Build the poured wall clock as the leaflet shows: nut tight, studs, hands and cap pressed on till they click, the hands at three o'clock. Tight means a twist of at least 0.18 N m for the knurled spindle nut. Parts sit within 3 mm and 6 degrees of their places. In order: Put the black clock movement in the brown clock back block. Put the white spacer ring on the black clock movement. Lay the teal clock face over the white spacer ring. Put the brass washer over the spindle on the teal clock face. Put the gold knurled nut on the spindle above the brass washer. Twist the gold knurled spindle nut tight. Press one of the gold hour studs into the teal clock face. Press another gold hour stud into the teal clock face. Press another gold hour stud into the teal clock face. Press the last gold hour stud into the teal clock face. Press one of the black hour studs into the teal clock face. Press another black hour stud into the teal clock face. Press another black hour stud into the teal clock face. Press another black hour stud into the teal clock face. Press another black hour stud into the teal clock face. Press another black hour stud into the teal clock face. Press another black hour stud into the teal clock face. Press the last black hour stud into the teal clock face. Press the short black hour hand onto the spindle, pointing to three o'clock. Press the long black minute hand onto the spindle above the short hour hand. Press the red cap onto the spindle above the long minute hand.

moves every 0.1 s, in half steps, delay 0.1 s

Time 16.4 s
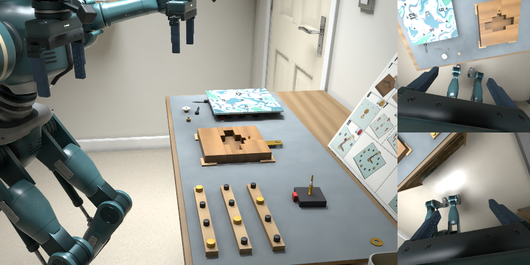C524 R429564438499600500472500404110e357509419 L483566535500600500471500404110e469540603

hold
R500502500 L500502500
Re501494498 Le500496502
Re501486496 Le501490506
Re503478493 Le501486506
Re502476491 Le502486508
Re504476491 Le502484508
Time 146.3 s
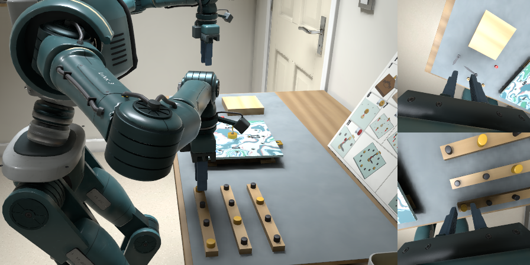C524 R496618437500600500513500401031e479557364 L501590579500600500535500406028e437542617

L495552522
L497528507500498500500
L500510502
hold
hold
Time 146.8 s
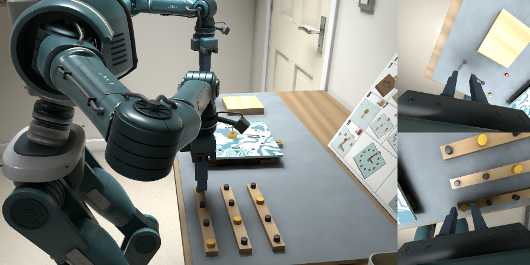C524 R496618437500600500513500401031e479557364 L500600584500600500537500407028e432544618

hold
R500502500
R500504500
R500506500
R500510500
R500512500
R500512500
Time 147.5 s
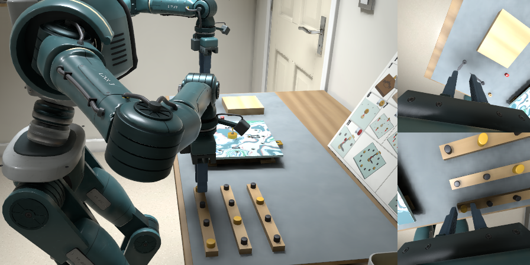C524 R496620437500600500513500401031e479557364 L500600584500600500537500407028e432544618

R500510500
R500510500
R500512500
R500512500
R500500500
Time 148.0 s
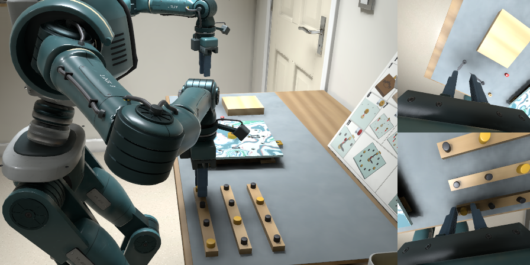C524 R496622437500600500513500401031e479558364 L500599584500600500537500407028e432544617

hold
hold
hold
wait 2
R500498500
R500498500500500500479
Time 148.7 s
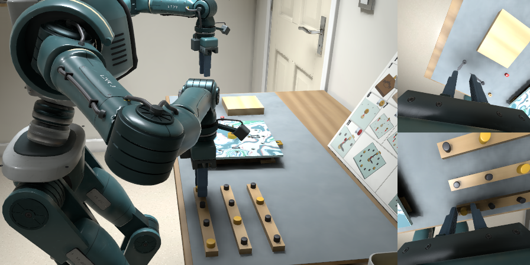C524 R496622437500600500513500401031e479558364 L500600584500600500537500407028e432545618

R500498500
hold
hold
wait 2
R500498500500500500495
R500486500
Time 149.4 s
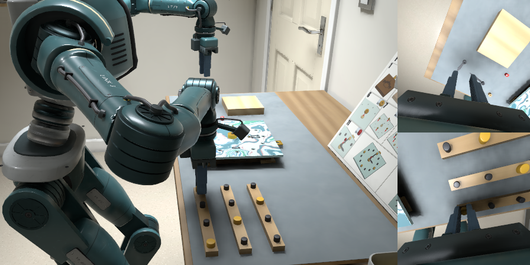C524 R496622437500600500513500401015e479558364 L500600584500600500537500407028e432544618

R503474503
R519468526
R537468553
R552476574
R561482586
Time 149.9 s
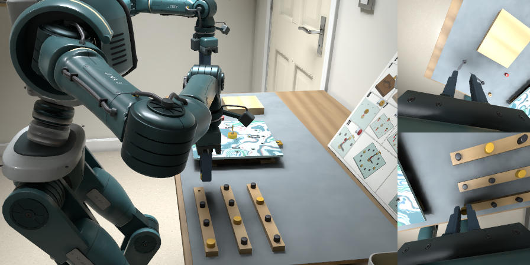C524 R500615442500600500513500401015e485558369 L500599584500600500537500407028e432544618

R564486590
R565488592
R565490592
R565494592
R565496592
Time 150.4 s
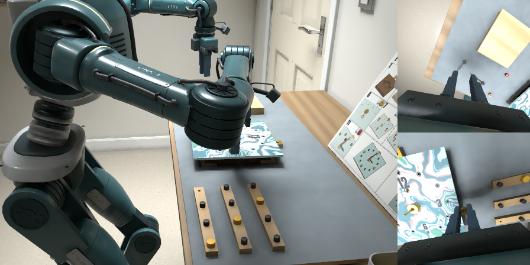C524 R517612466500600499513499401015e504559393 L500600584500600500537500407028e432544618

R565498592
R565502592
R563508586
R551514568
R536518547
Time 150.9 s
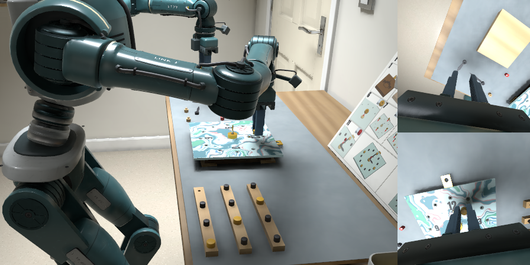C524 R534612491499600499513499401015e511558420 L500600584500600500537500407028e432544618

R518512523
hold
hold
hold
R502502500
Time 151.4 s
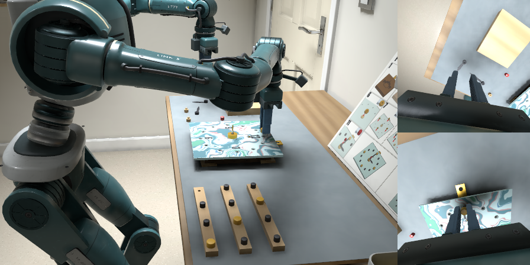C524 R539614497500600500513500401015e512559427 L500599584500600500537500407028e432544618

R501502498
R499502496
R499504496
R500508498
R500512500
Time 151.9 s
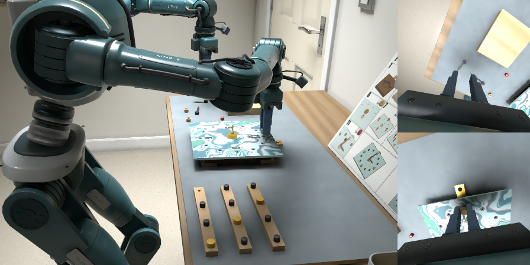C524 R539615497500600500513500401015e512559427 L500600584500600500537500407028e432544618

R500512500
R500512500
R500512500
R500514500
R500518500
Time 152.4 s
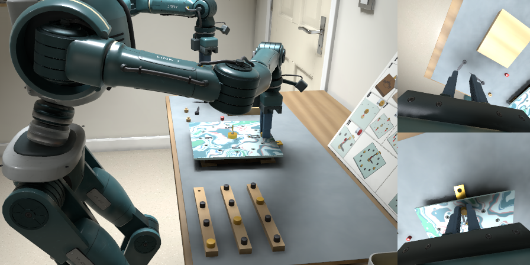C524 R539617497501600500513500401015e511560427 L500599584500600500537500407028e432544618

R500500500
hold
hold
hold
hold
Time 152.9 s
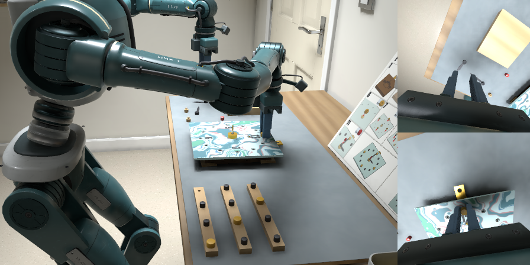C524 R539617497500600500513500401015e511560427 L500600584500600500537500407028e432545618

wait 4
R500500500500500502515
R500500500500500502511
R500500500500500500500
hold
R500490500
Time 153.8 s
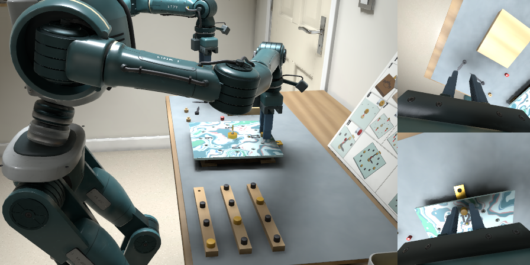C524 R539617497500600500513500401026e511560427 L500600584500600500537500407028e432544618

R500474500
R498466482
R493470452
R488480423500500500504
R485492403
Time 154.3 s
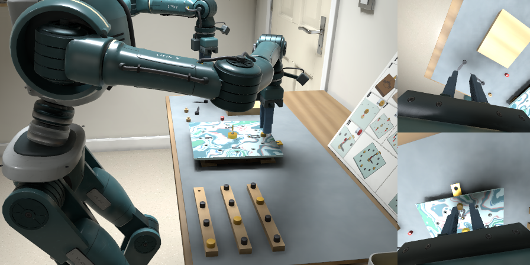C524 R538611492500600500513500401026e512557422 L500600584500600500537500407028e432544618

R483500395
R483504391
R483506391
R483508391
R483510393
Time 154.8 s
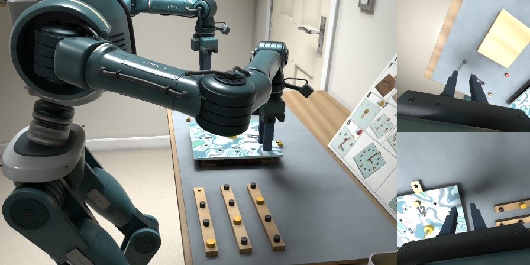C524 R534610464500600500513500401030e505557394 L500600584500600500537500407028e432544618

R483514393
R483516393
R483518395
R487522409
R491524434
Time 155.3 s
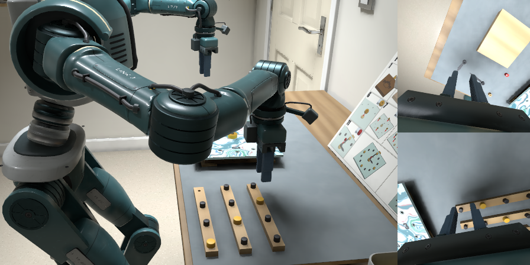C524 R529614435500600500513500401030e489556372 L500600584500600500537500407028e432544618

R493520463
R498510484
hold
R500500500
hold
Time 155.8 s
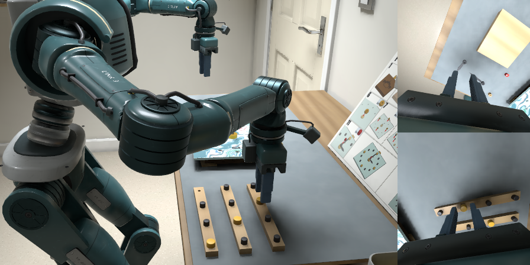C524 R528618425500600500513500401030e482556366 L500600584500600500537500407028e432544618

R500502502
R500506502
R499514502
R498520500
R500516500
hold
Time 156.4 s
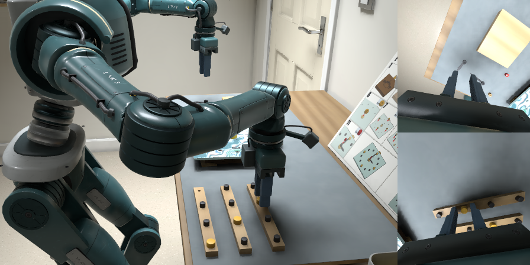C524 R528621426500600500513500401030e482557366 L500600584500600500537500407028e432544618

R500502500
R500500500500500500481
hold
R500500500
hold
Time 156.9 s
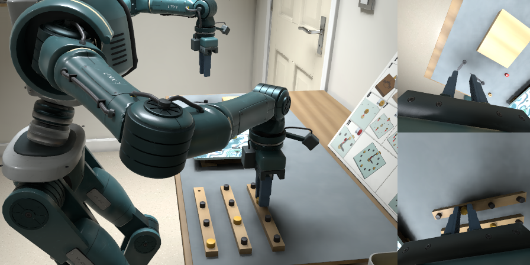C524 R528622426500600500513500401015e483557366 L500600584500600500537500407028e432544618

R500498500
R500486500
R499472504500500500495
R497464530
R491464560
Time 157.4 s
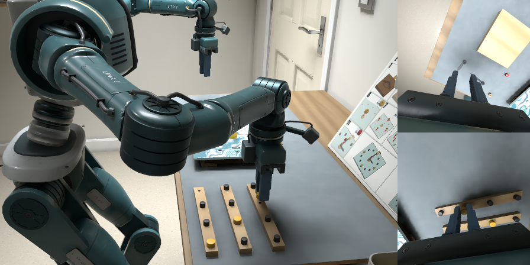C524 R528618427500600500513500401015e483556366 L500599584500600500537500407028e432544618

R487470585
R485478602
R484486608
R485492610
R484498608e555502584
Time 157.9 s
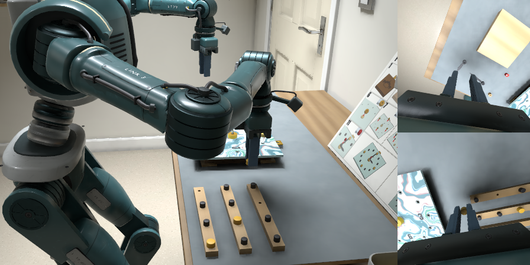C524 R524611452500600499513499401015e496558380 L500600584500600500537500407028e432544618

R484504605e546504584
R488510581
R490518554
R496512526
R500504508
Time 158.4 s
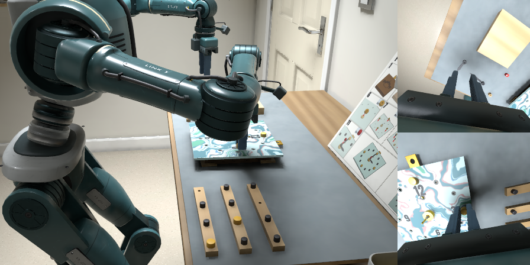C524 R521614473500600499513499401014e506560399 L500600584500600500537500407028e432545618

hold
hold
R498502500
R494502501
R494506501
R496508499
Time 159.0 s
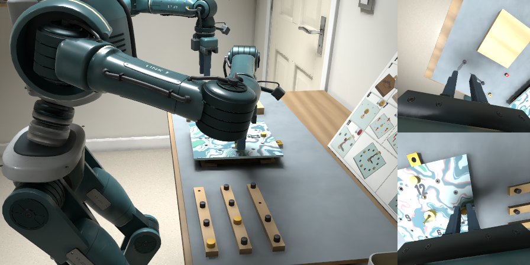C524 R520614474500600500513500401014e506561400 L500600584500600500537500407028e432545618

R500512498
R500512500
R500512500
R500510500
R500514500
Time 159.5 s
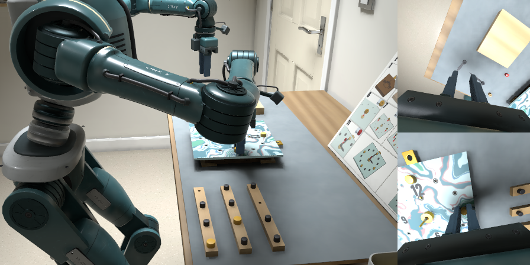C524 R520617474500600500513500401014e506562400 L500599584500600500537500407028e432545618

R500518500
R500500500
hold
hold
hold
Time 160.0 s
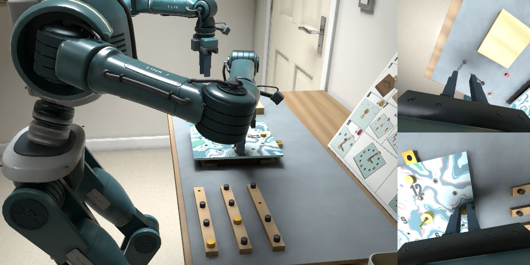C524 R520617474500600499513500401014e506562400 L500600584500600500537500407028e432545618

hold
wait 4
R500498500500502500514
R500498500500502500511
hold
hold
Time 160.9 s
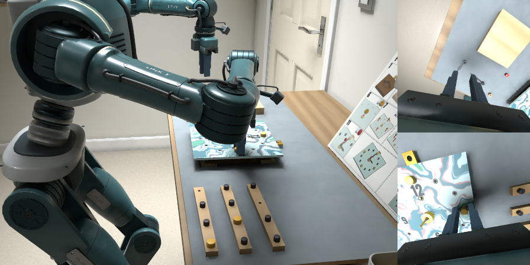C524 R520617474500600500512500401025e506562400 L500600584500600500537500407028e432545618

R500492500
R500476500
R499468486
R496472458
R494482432500498500504
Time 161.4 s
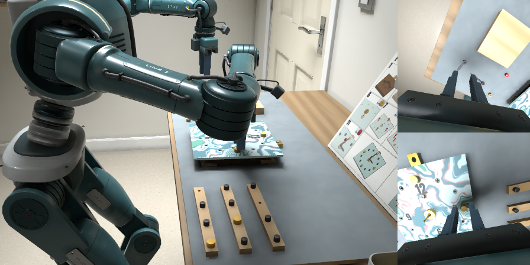C524 R520612473500600499512499401025e506560399 L500600584500600500537500407028e432545618

R493492411
R493498401500500500500
R493502399
R493506401
R493510401
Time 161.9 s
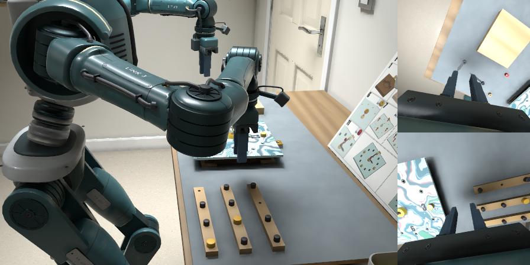C524 R518610449500600500512500401029e494557378 L500600584500600500537500407028e432545618

R493512399
R491512399
R491516401
R494520405
R495522419
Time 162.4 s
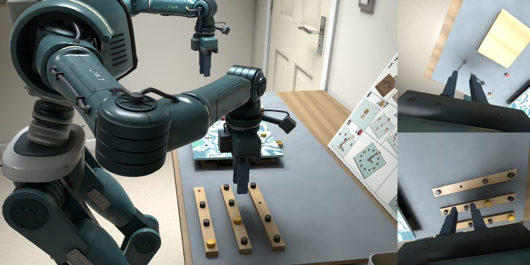C524 R516614420500600500512500401029e470552358 L500600584500600500537500407028e432545618

R496522441
R496518466
R499510486
hold
R500500502
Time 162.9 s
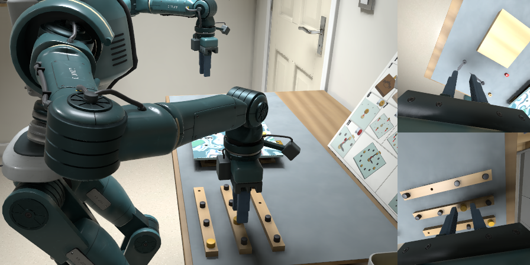C524 R515618409500600500512500401029e464551355 L500600584500600500537500407028e432545618

hold
hold
R500504502
R499510502
R499518502
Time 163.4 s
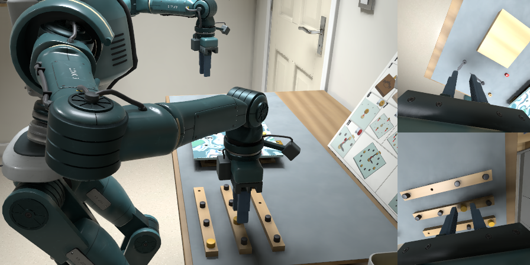C524 R515619409500600500512500401029e464552355 L500600584500600500537500407028e432545618

R498520500
hold
hold
R502500500
R502500500500500500481
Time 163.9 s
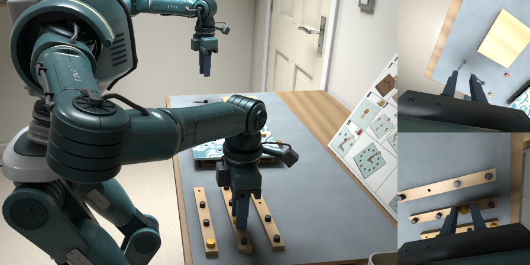C524 R515622409500600500512500401029e464552355 L500600584500600500537500407028e432545618

R500500500
hold
hold
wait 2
R500492500500500500495
R500478500
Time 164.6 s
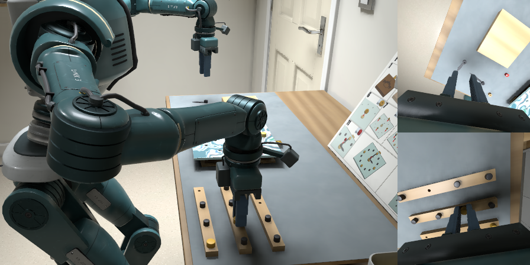C524 R515622409500600500512500401015e464552355 L500600584500600500537500407028e432545618

R498470517
R490470545
R483474576e546506522
R480480597e563512532
R478486606e574518544
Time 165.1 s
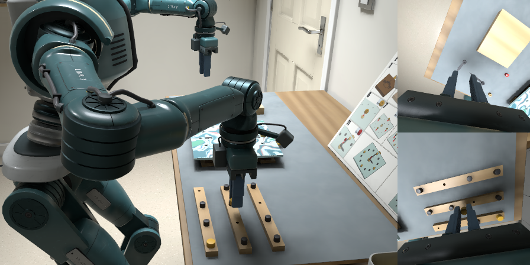C524 R513615418500600500512500401014e469552357 L500599584500600500537500407028e432545618

R478488608e578518553
R478490608
R476492608
R476494608
R476496608
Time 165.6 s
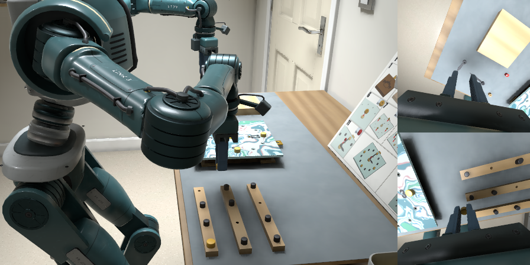C524 R507612447500600499512499401014e491558374 L500600584500600500537500407028e432544618

R478498608
R478500608
R476502608
R476504606
R481508593
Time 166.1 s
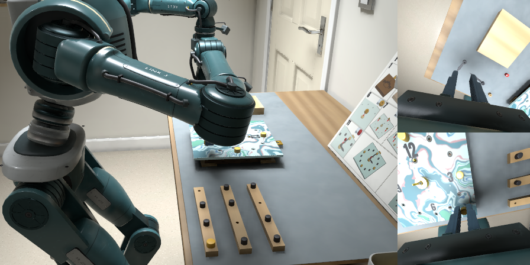C524 R500611476500600499512499401014e507562402 L500600584500600500537500407028e432544618

R487514569
R491514541
hold
hold
hold
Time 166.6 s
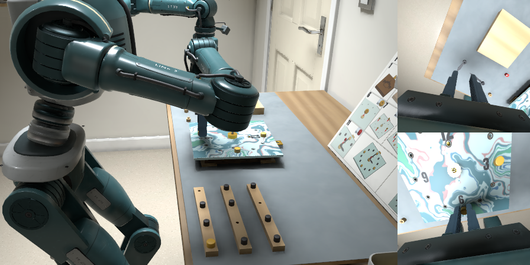C524 R497614492500600499512499401014e510565419 L500600584500600500537500407028e432544618

R500500500
hold
R499502502
R499504504
R501508504
R500510502
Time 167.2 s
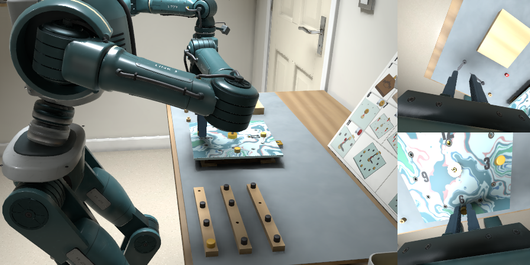C524 R497614493500600500512500401014e510565419 L500600584500600500537500407028e432544618

R500510500
R500512500
R500512500
R500512500
R500516500
